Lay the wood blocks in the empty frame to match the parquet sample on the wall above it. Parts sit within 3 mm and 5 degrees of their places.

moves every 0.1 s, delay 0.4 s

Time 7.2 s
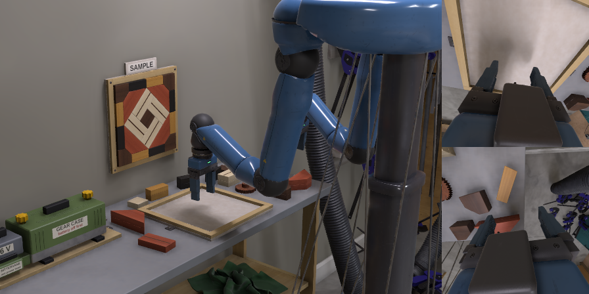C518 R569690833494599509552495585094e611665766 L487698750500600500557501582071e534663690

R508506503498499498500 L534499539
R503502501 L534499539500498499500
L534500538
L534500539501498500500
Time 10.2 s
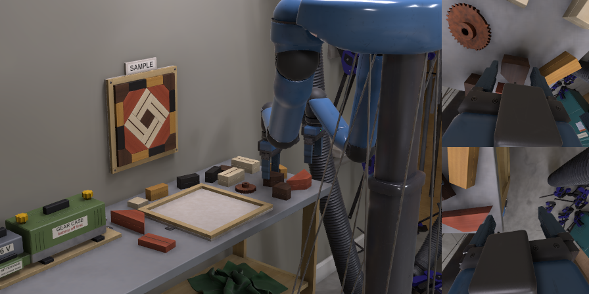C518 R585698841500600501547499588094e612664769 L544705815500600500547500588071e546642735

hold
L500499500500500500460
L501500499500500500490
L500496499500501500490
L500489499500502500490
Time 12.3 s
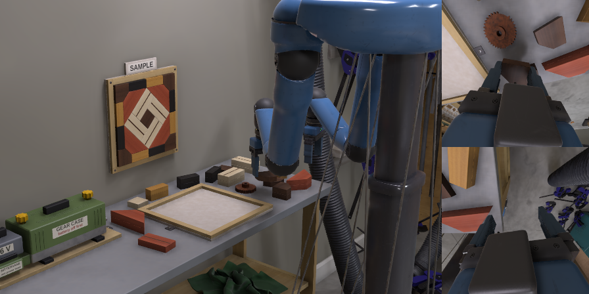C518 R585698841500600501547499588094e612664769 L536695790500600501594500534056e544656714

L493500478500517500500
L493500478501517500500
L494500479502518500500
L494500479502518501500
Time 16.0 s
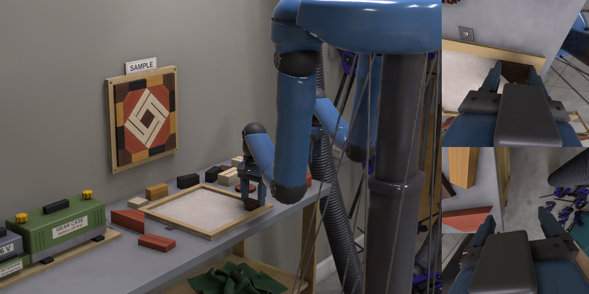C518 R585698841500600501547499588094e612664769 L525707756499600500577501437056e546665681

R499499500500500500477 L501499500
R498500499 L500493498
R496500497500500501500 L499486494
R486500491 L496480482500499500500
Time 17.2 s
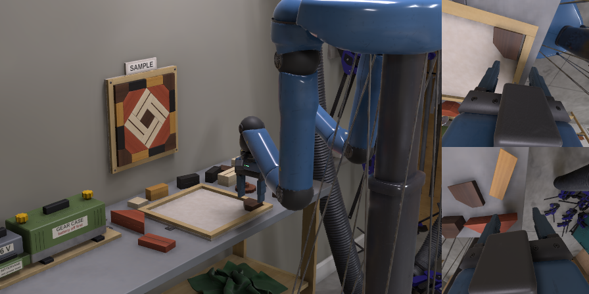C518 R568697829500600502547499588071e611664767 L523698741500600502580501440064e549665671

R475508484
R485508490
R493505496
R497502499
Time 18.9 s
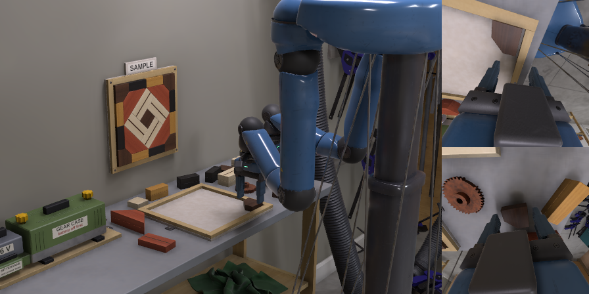C518 R544707815500600500547500588071e605664766 L522698740500600502581501441064e550665669

R500500500500500499460
R500500500500500500460
R500500500500500500460
R500500500500500500490
R500500500500500500490
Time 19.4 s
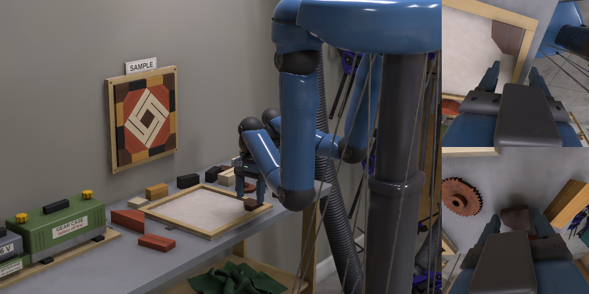C518 R544710815500600500547500588071e606664766 L522698740500600502581501441064e550665669

R500498500500500500490
R499492500
R495485498500501500500
R485477493500502500500
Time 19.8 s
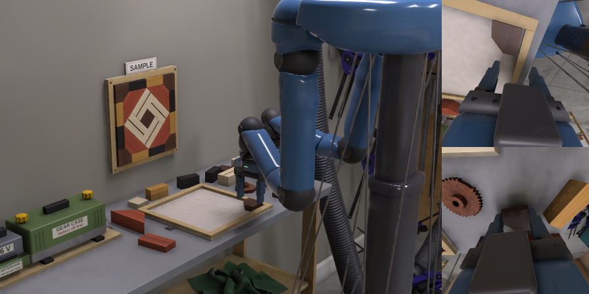C518 R544710815500600500547500588056e606664766 L522698740500600502581501441064e550665669

R473472489500503500500
R463475485500504500500
R457482482500504500500
R455491482500503500500
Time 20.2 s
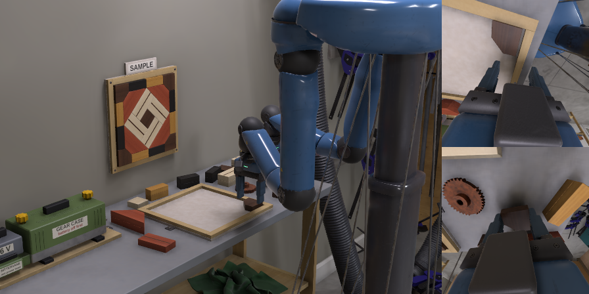C518 R543707815500600500547500588056e605664767 L522698740500600502581501441064e550665669

R454497482500503500500
R455500481500504501500
R455500481500504501500
R455499482500504501500
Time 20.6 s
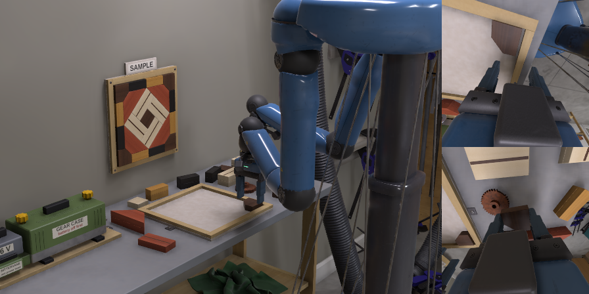C518 R528696808501600500552499585056e594661770 L522698740500600502581501441064e550665669

R455499482500503501500
R456502482500503501500
R458505483500504501500
R466509486499504500500
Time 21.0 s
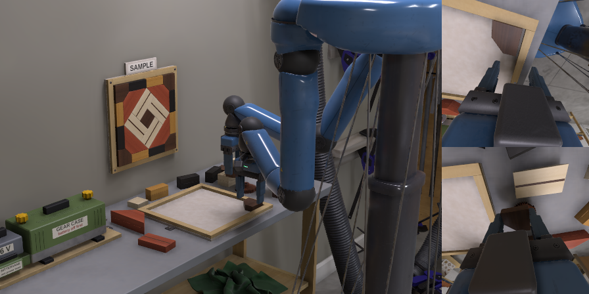C518 R510696801501600501556499583056e580656771 L522698740500600502581501441064e550665669

R475510489499503500500
R485508494500502501500
R493505498
R498502500
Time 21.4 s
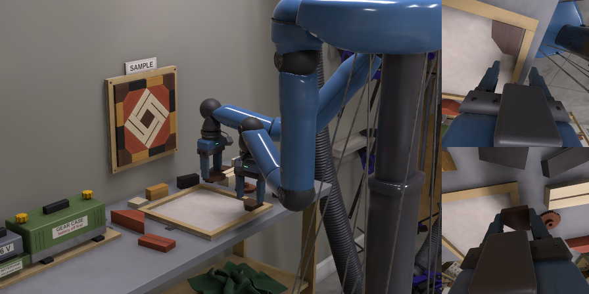C518 R488697792500600501561499579056e565648771 L522698740500600502581501441064e550665669

hold
hold
hold
hold
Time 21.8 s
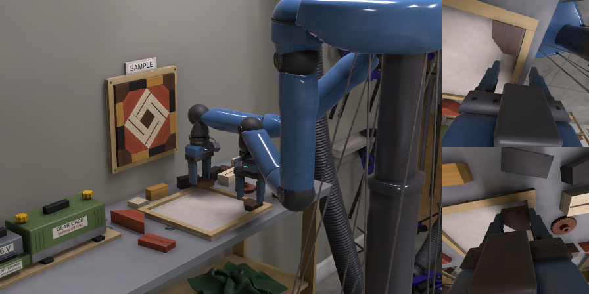C518 R481700788500600500564500577056e559643770 L522698740500600502581501441064e550665669

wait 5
L501500500
hold
hold
hold
R500501499
R501503499
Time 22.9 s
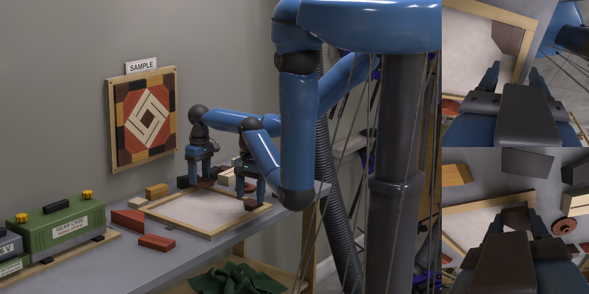C518 R481701788500600500564500577056e559643770 L522698740500600502581501441064e550665669

R501505500
R501507500
R500509500
R500511500
R500508501
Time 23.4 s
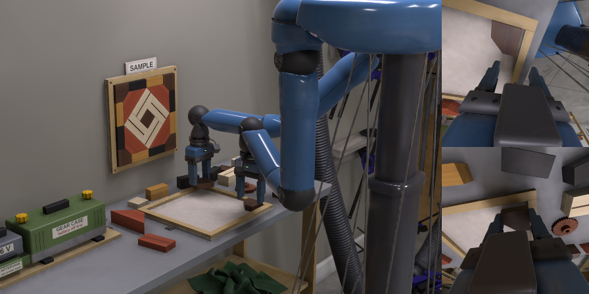C518 R481702788500600500564500577056e559643770 L522698740500600502581501441064e550665669

R500506502
R500503502
R500501502500501500510
R500500501500501500508
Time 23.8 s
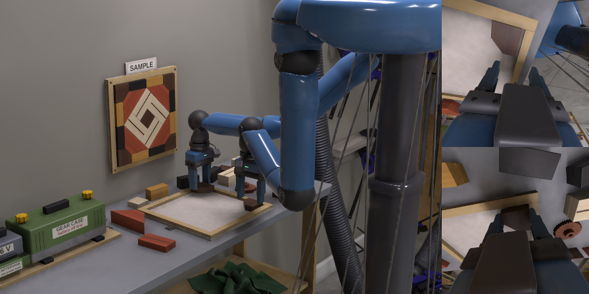C518 R481706788500600500564500577056e559643770 L522698740500600502581501441064e550665669

hold
hold
hold
hold
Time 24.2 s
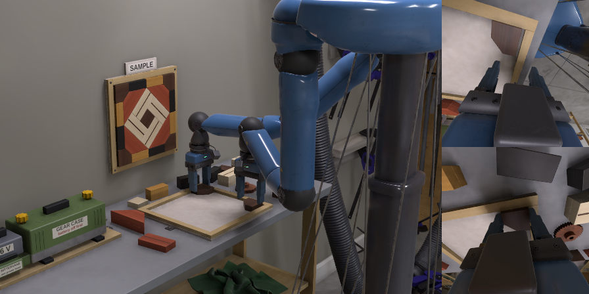C518 R481707789500600500564500577056e558642771 L522698740500600502581501441064e550665669

R500499500
R502493500500499500500
R505486503500498500500
R515481511500495500500
R525479519500492500500 L500500501500500501506
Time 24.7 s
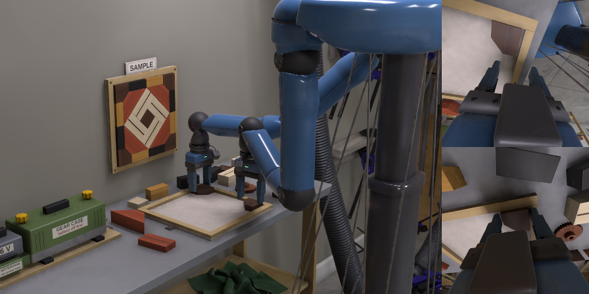C518 R481707789500600500564500576064e558642771 L522698740500600502581501441064e550665669

R535485527500490500500 L501499502
R541492532500490499500 L504499505
R543498533500490499500 L511499515
R543500533500490500500 L518499527
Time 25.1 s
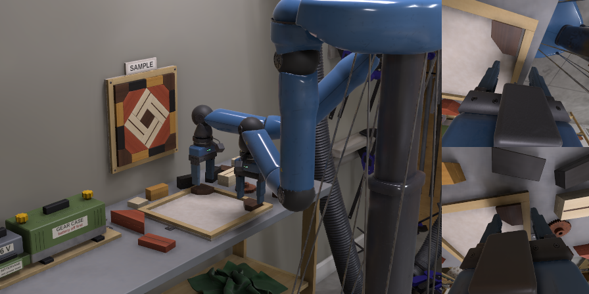C518 R485701792500600500560500580064e561645771 L522698740500600502581501441064e550665669

R543500533500490500500 L524500537
R543500534500490499500 L528500543
R543500534500490499500 L531499545499500500500
R543500533500490499500 L531499545
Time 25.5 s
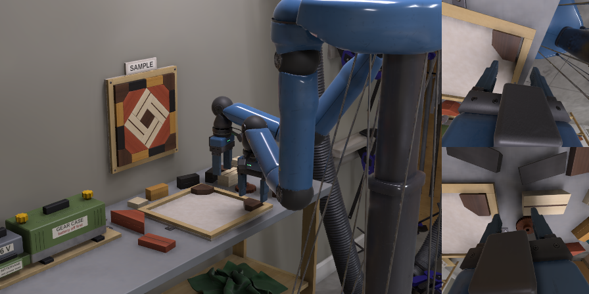C518 R503697806500600500547500588064e573652775 L526698745499600502581502441070e549665671

R543500532500490500500 L530499544499500499500
R542500532501490500500 L528499541
R541500532501490499500 L523499534
R539500530500490499500 L517500525500500500500
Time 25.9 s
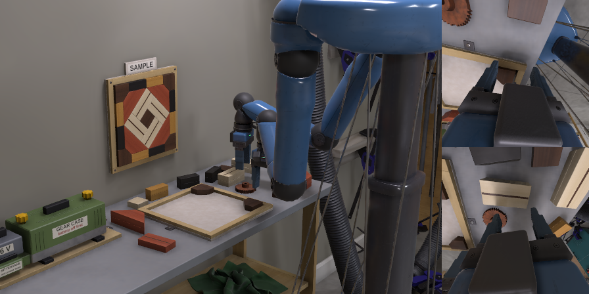C518 R521697821500600500533500594064e585657778 L538698764499600501581502441070e546664686

R532499524500491500500 L510500515
R524499518501492500500 L504500507
R514500511501494499500 L501500502
R507500505500497499500
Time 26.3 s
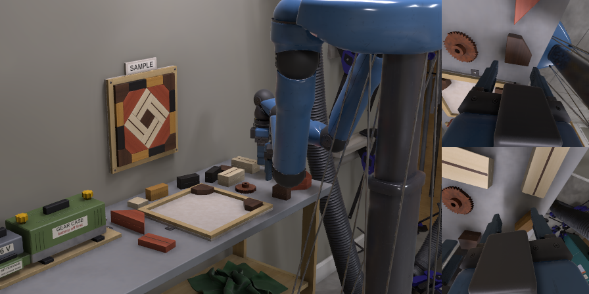C518 R540698835500600500518500598064e593659780 L549698780499600500581500441070e548661703

hold
hold
hold
L500502499
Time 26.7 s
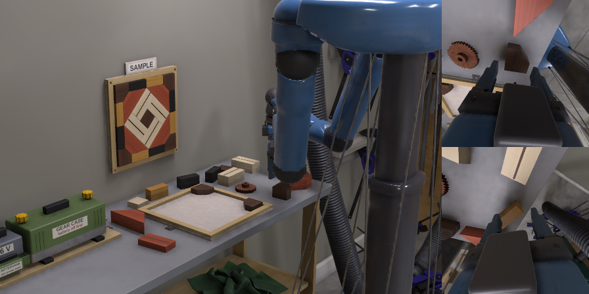C518 R549698843500600500507500600064e597659782 L551698783499600499581500441070e549659707

L501504498
L501507497500500499500
L501510497
L500511497
L500510499
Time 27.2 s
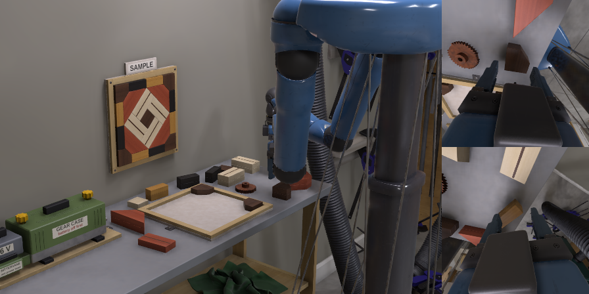C518 R549698843500600500507500600064e597659782 L551698783499600500581500441070e549659707

L500507500
L500504500
hold
hold
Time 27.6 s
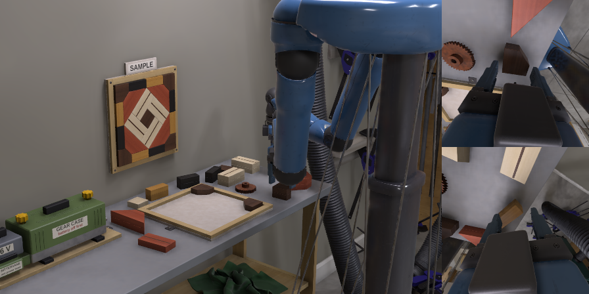C518 R549698843500600500507500600064e597659782 L551702782500600500581500441070e549660705

L500500499501500500460
L500500500501500500460
L501500500500500500460
L501500500500500500460
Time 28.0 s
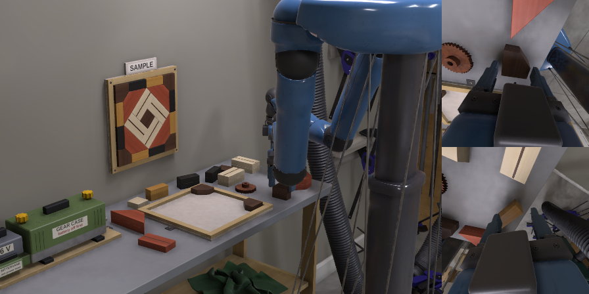C518 R549698843500600500507500600064e597659782 L551705782500600500581500441070e548660704

L500500499500500500490
L500500499500500500490
L500499500499500500490
L498493499
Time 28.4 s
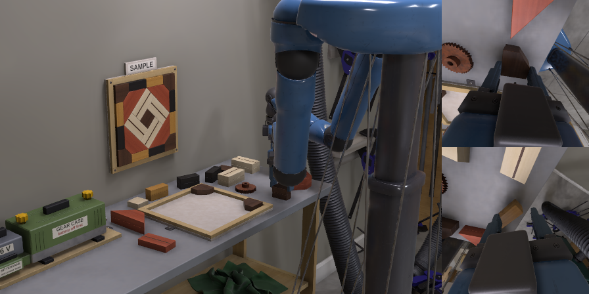C518 R549697843500600500507500600064e597659782 L551705782500600501581500441057e549660704

L495486498500501500500
L483481495
L470479490
L458486485501500500500
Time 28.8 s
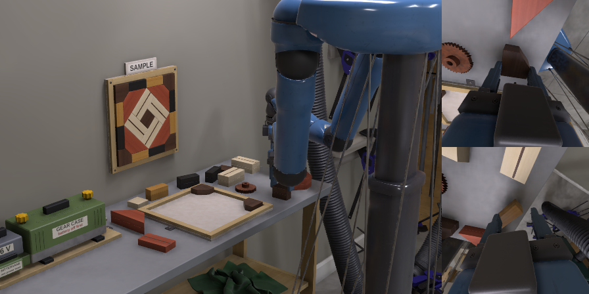C518 R549698843500600500507500600064e597659782 L551705782500600500581500441056e549660704

L451494482501501500500
L449498482
L449500482500501501500
L448500482
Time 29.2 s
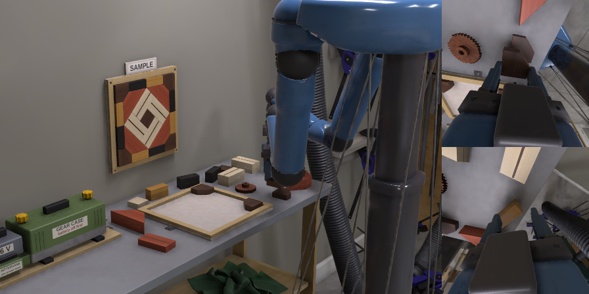C518 R549698843500600500507500600064e597659782 L544697780500600500580500440056e546661703

L448500482
L449500482500501501500
L449500482
L448500482499501500500
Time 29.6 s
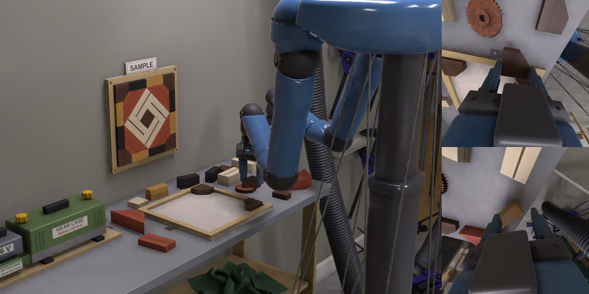C518 R549697843500600500507500600064e597659782 L525695773501600501580500439056e541662698

L448500482
L449500482
L449500482
L449499482500501501500
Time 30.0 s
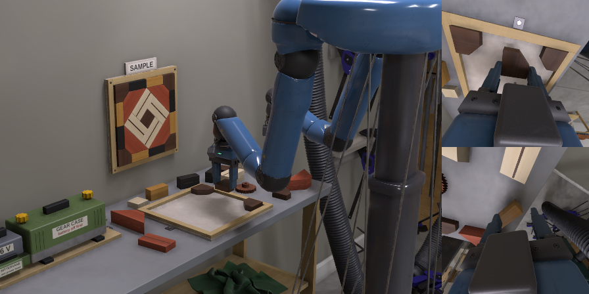C518 R549698843500600500507500600064e597659782 L500696764500600501579501438056e536662696

L448499482
L450502482
L453506483500501500500
L461509487
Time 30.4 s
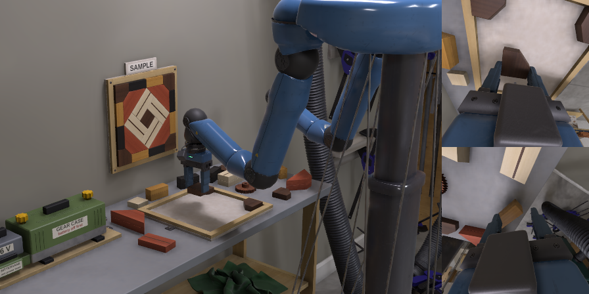C518 R549698843500600500507500600064e597659782 L477696755501600500578500438056e527660698

L471510490
L483508494
L492504497
hold
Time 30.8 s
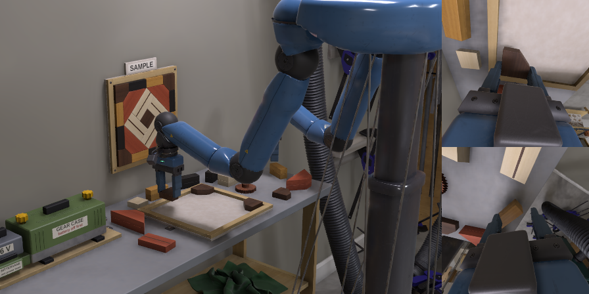C518 R549698843500600500507500600064e597659782 L455697747501600500577500437056e516656699

L500500500
hold
hold
hold
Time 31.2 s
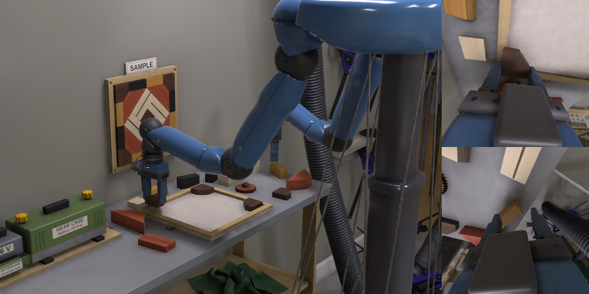C518 R549698843500600500507500600064e597659782 L446701744501600500577500436056e511654700

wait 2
L502500500
L504501499
L504502499
L503502499
L502504500
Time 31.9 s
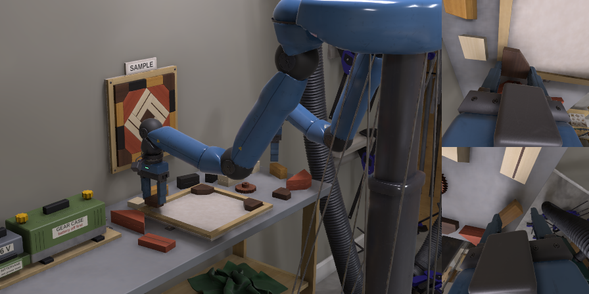C518 R549698843500600500507500600064e597659782 L446701744501600500577500436056e511654700

L501507500
L500509500
L499510500
L499509499
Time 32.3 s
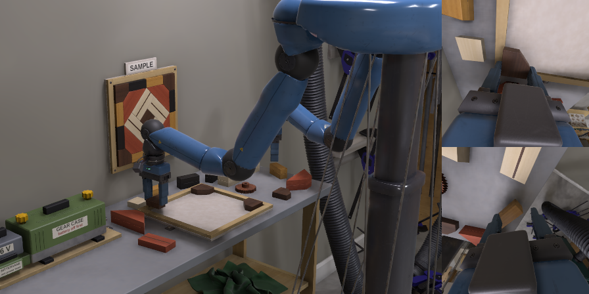C518 R549698843500600500507500600064e597659782 L448702744501600500577500436056e512654699

L498506499
L498503499
L499502500500500500510
L499501500500500500508
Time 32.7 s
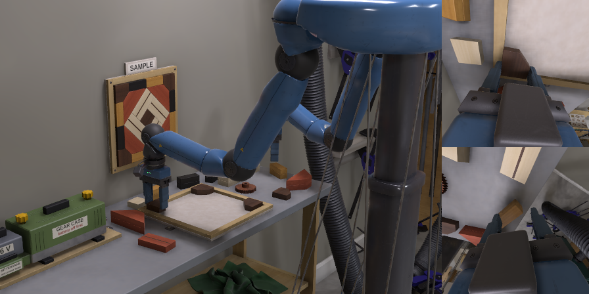C518 R549698843500600500507500600064e597659782 L448706744501600500577500436056e512654699

hold
hold
hold
L499500500
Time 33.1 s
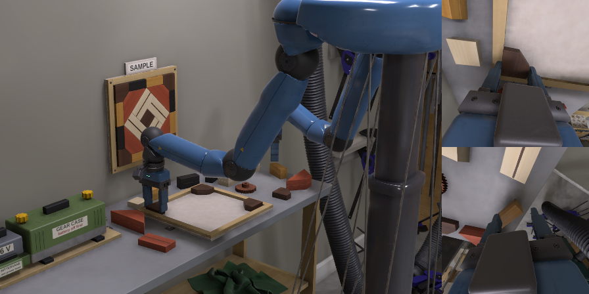C518 R549697843500600500507500600064e597659782 L447707744501600500577500436056e512654699

R500499500500500500487 L500499500
R499499500500499501500 L500493500500499501500
R495499498500498501500 L500486502499497501500
R484500493501495501500 L501480506499491500500
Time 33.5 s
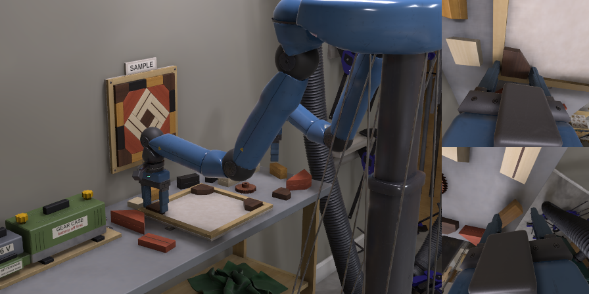C518 R549698843500600500507500600064e597659782 L447708744501600500577500436064e512654699

R471500487501492502500 L501477510500485500500
R461499483500490503500 L501484513500482500500
R454499480500490503500 L501492515500482500500
R452500478500490503500 L501497517500482500500
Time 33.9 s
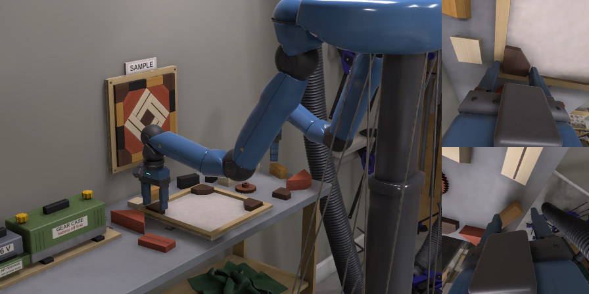C518 R548697842499600500506500600064e597659782 L447705744500600500578500438064e512654699

R451499478499490503500 L502499517500481500500
R452499479499490503500 L502500516500481500500
R452499479499490504500 L502500515500482500500
R452500478499490504500 L502500512500483500500
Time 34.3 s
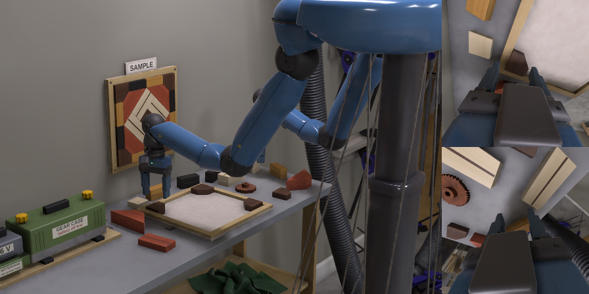C518 R535697837496600500494499600051e591658782 L447698749500600500590500456064e510652703

R452499478499490503500 L501499509500485500500
R452499478500490502500 L500499506500490500500
R452499478500490502500 L500500502500495500500
R454499479500490501500
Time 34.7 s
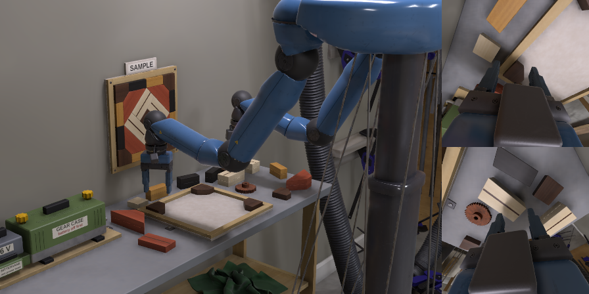C518 R511697826492600498477500597051e580653782 L448698757500600500599500487064e509650707

R457499481500490501500
R465499484500491501500
R474499488500492501500
R484499493500494501500
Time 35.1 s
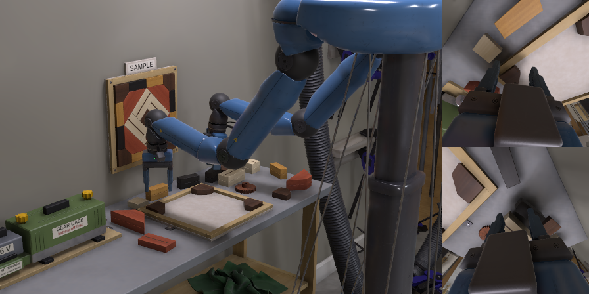C518 R489697816490599496462500592051e567646782 L448698760500600500600500503064e508649708

R493499497500497500500
R498500499
hold
hold
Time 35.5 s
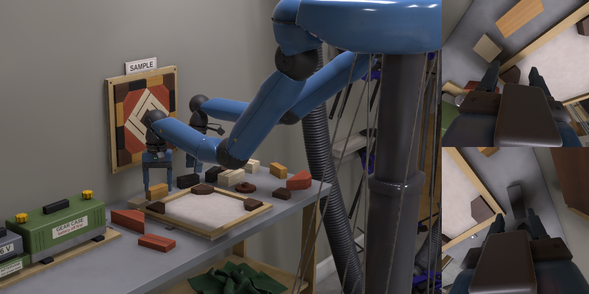C518 R475697809490599495451500587051e554635782 L448698760500600500600500503064e508649708

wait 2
R501502501500500500496
R501505502
R502507502499500500500
R502509502
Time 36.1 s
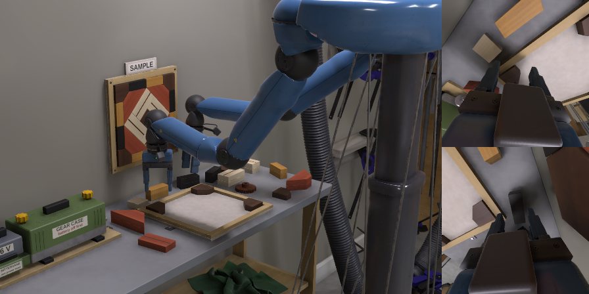C518 R471697807490599494447500585051e552632782 L448698760500600500600500503064e508649708

R501511501
R501511501
R501508500
R500505500
